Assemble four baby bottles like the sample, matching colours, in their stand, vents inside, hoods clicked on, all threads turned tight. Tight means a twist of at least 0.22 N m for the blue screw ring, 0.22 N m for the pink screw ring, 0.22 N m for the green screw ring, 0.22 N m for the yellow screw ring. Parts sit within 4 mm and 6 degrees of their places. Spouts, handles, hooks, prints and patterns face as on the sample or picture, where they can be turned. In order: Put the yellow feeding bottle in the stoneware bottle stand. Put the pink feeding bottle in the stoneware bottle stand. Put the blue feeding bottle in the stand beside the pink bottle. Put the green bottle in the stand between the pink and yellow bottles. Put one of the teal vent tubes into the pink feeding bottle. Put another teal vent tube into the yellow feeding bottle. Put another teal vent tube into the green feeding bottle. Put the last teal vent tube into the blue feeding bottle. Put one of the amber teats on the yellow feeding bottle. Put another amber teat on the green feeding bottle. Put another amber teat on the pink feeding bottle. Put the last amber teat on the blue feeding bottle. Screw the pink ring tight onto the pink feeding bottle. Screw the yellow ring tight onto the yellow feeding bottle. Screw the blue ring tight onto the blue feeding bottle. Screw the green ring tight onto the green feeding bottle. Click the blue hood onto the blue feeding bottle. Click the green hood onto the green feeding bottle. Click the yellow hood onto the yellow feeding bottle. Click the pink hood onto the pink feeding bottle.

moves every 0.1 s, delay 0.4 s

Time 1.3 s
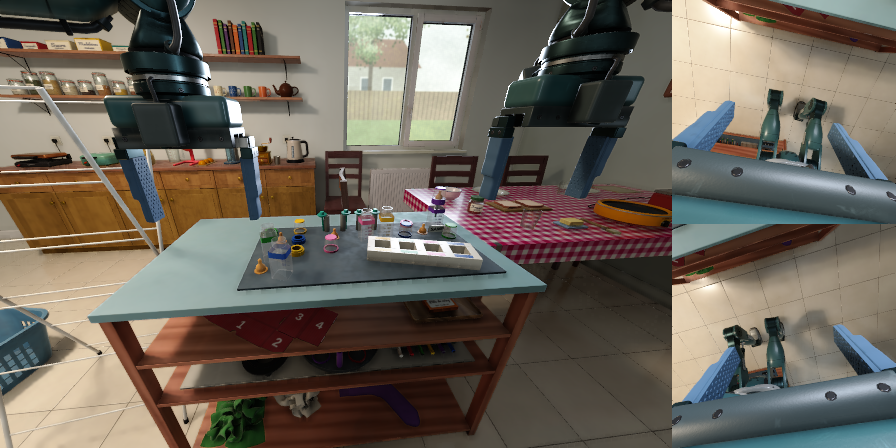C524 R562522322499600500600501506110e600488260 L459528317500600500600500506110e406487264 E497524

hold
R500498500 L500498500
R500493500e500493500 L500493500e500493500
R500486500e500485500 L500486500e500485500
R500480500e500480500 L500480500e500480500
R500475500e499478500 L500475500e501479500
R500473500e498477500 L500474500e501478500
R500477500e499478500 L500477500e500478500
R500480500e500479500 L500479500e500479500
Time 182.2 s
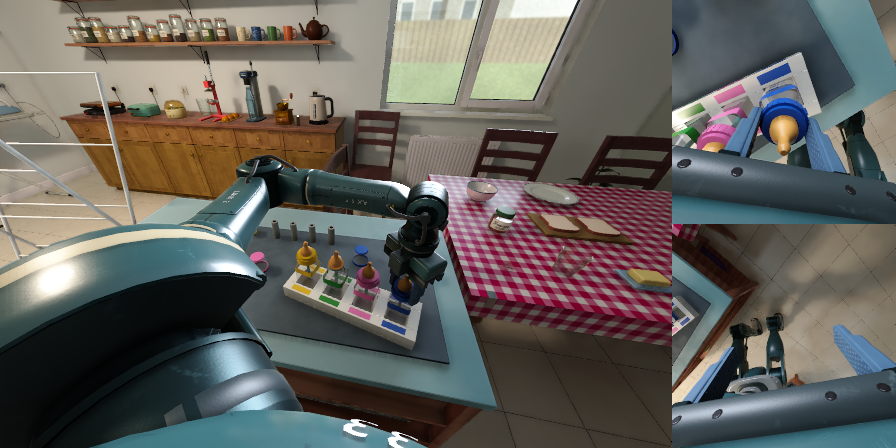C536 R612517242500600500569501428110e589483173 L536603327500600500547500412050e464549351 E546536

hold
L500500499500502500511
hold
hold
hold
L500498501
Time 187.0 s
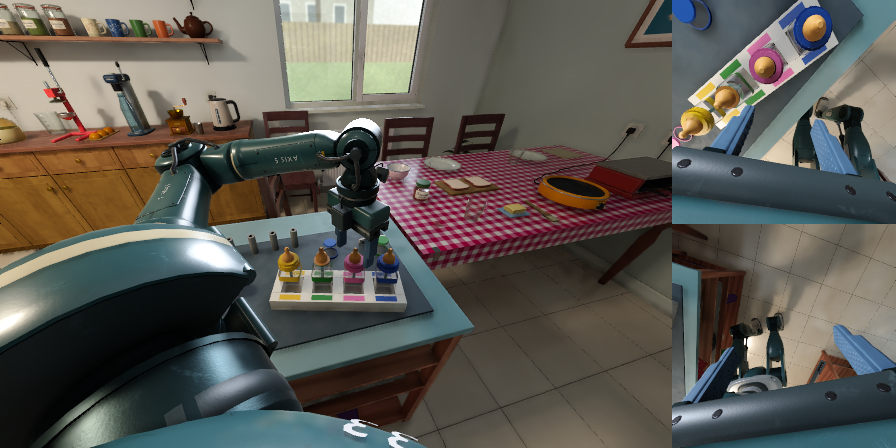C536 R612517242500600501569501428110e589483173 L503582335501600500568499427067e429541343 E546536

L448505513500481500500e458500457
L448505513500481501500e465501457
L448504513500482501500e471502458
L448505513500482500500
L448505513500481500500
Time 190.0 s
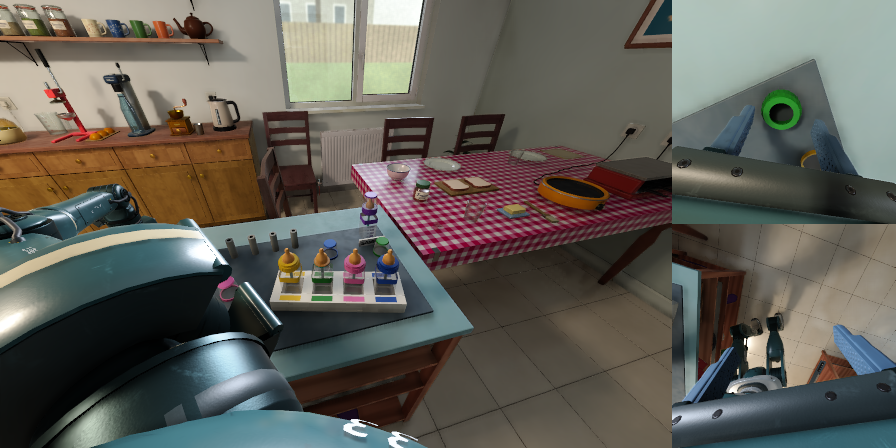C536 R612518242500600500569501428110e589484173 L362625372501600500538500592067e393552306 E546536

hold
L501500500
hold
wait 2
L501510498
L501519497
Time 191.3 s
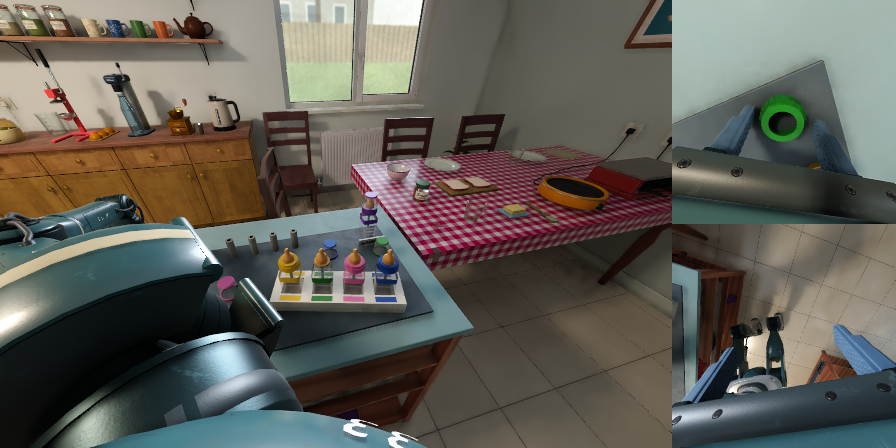C536 R612518242500600500569500428110e589484173 L362631371500600500537500593067e394555307 E546536

hold
hold
hold
hold
L500500500500500500495
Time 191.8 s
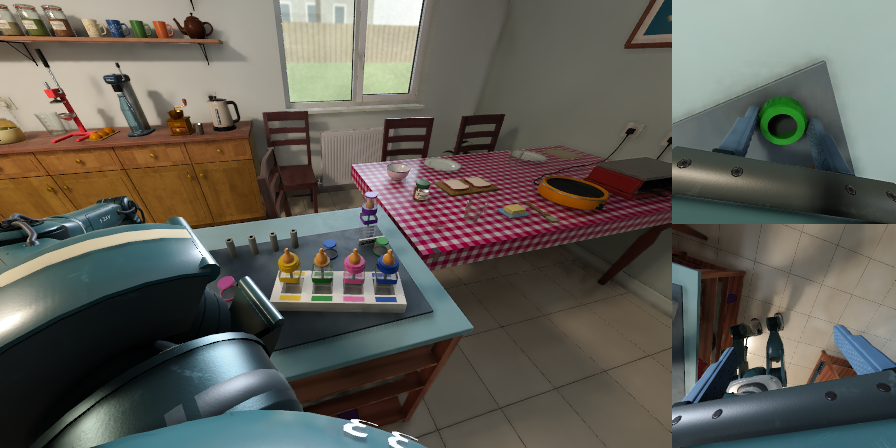C536 R612518242500600500569501428110e589484173 L362632371500600500537500593053e394555307 E546536

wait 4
L501486500500497500500e496497494
L504471499500493500500
L512460497500487500500
L522457495500483500500
L533461494499482500500e491485478
Re500500500 L541467493499481500500e493490479
L546474492499481500500
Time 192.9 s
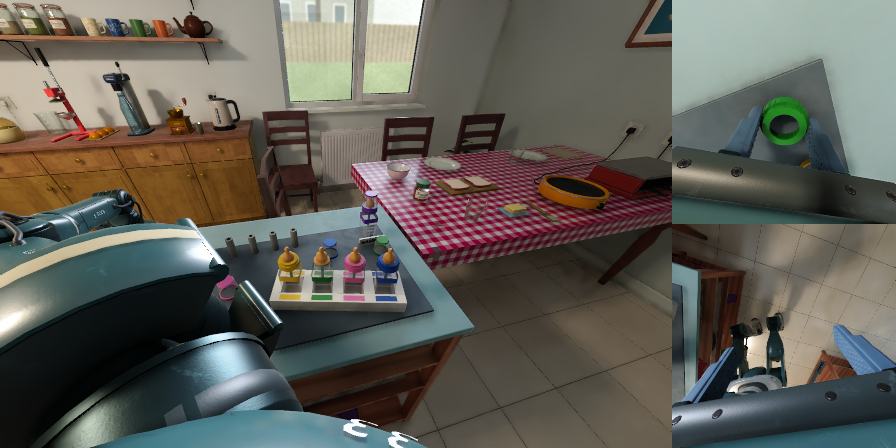C536 R612517242500600500569500428110e589483173 L364623371500600500531500595050e391549302 E546536

L548479491500481500500
L550484491500481499500
L551486492500481499500e498499495
L552488492499481499500e501500500
L552488492499481500500e501500504
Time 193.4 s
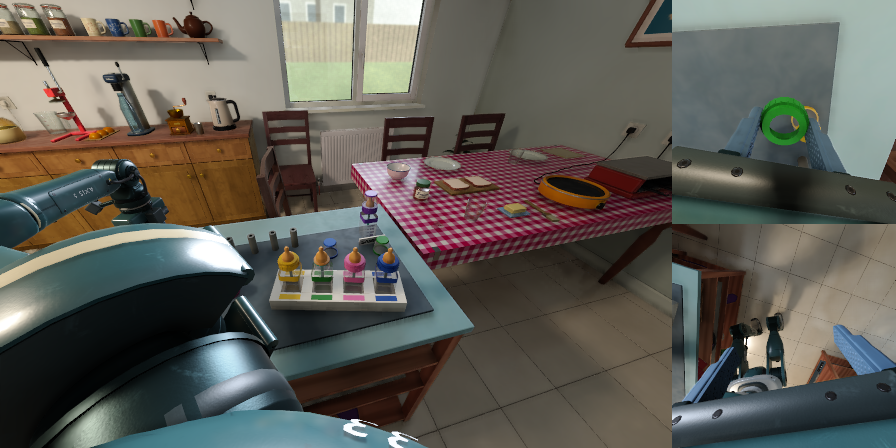C536 R612517242500600500569500428110e589483173 L384605368500600500497500600050e388543292 E546536

L552487491499481500500
L551487491500481499500
L551488492500481499500
L551488492500481500500e505500518
L551487492500481500500e507503522
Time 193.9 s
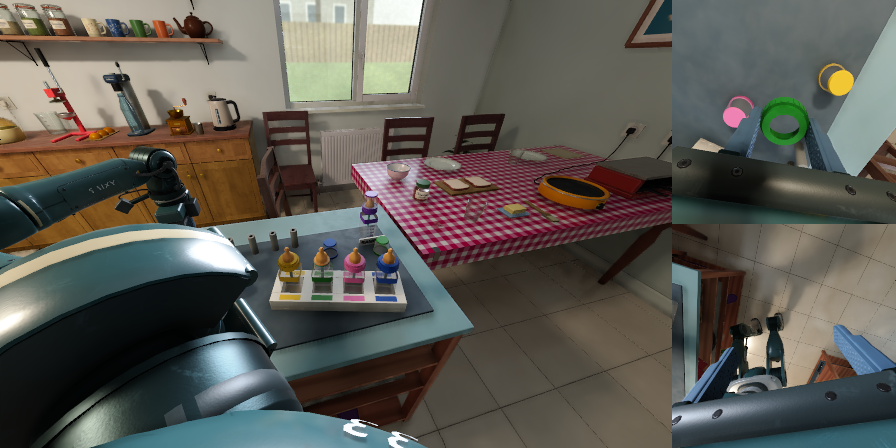C536 R612517242500600500569500428110e589483173 L411598363500600500463500593050e388542292 E546536

L551487492500481500500
L551487492499481500500
L551487492500481500500
L551488492500481499500
L552488492500481499500
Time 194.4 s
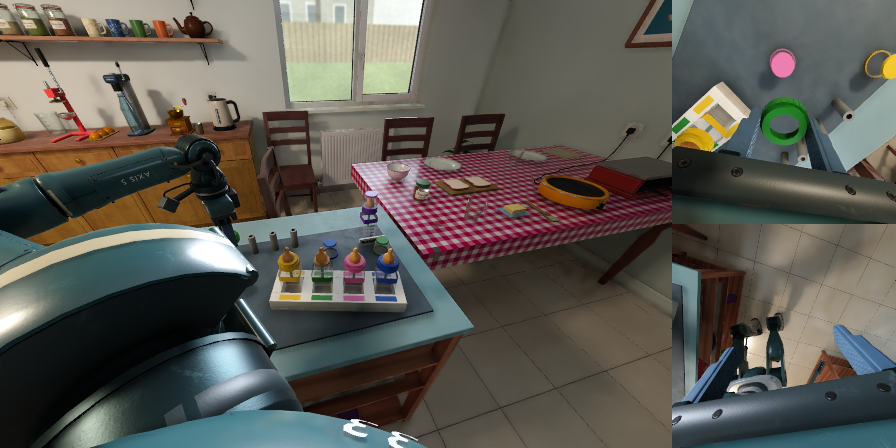C536 R612517242500600500569500428110e589483173 L436591359500600500436500577050e390541299 E546536

L552489492500481500500
L552492491500481500500
L551497492500481500500
L547503493500482499500
L535514495500485499500
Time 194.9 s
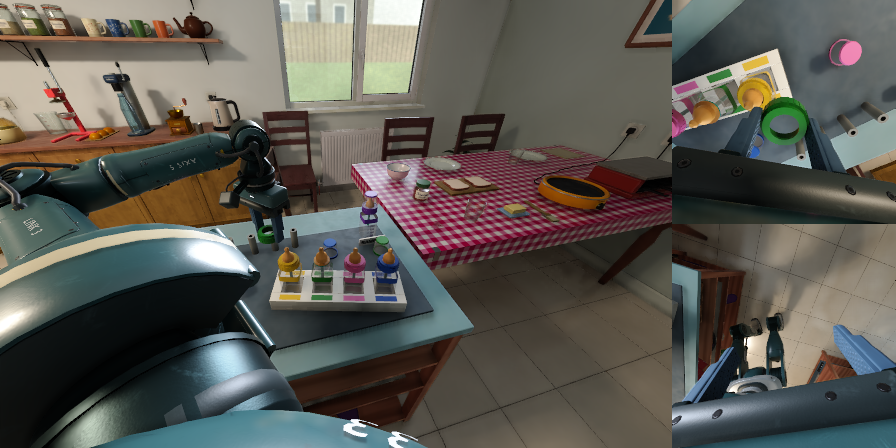C536 R612517242500600500569500428110e589483173 L464585354500600500414500550050e399541317 E546536

L521523497500489499500
L509529498500494500500
L502528500
L500518500
hold
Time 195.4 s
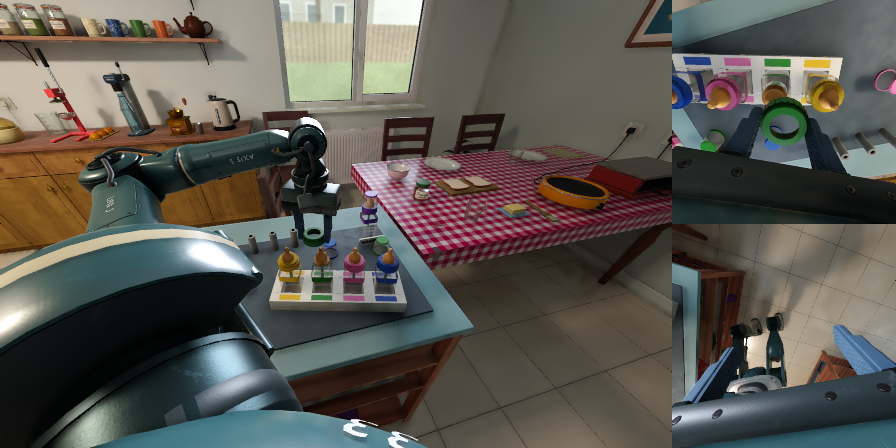C536 R612517242500600500569500428110e589483173 L489585350500600500402500521050e415542335 E546536

hold
hold
hold
L499504500
L499507499
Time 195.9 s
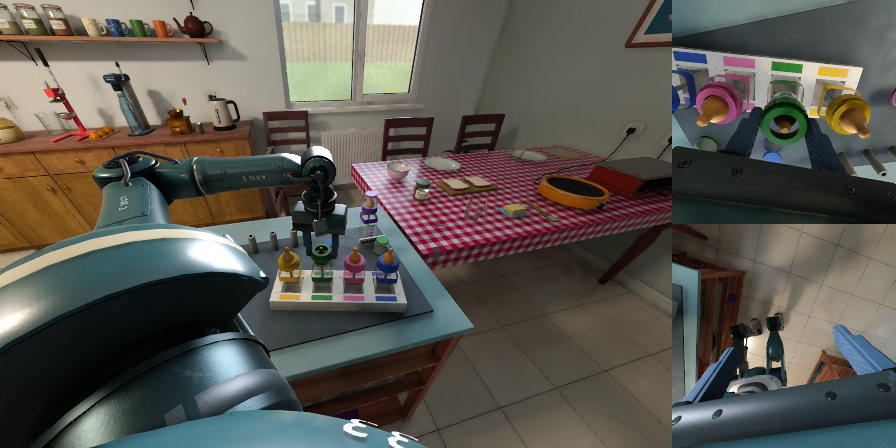C536 R612517242500600500569501428110e589483173 L491596349500600500401500515050e417543336 E546536

L500508499
L500507500
L500507500
L500507500
L500506500
L500505500
